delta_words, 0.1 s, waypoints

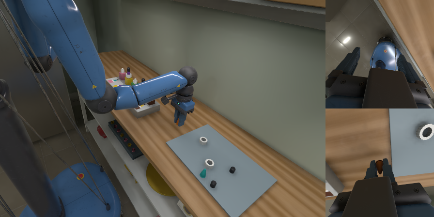R 122 493 609, 1 100 0, 59 0 -81, 18. L -541 439 1041, 0 100 4, 98 1 -19, 94. Base. Camera 555, 6 57 82, 100 -10 0

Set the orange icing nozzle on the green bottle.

R left 52 up 53 away 67 tipaway 3 ccw 8 tipright 3 close 5 L right 0 B500500500
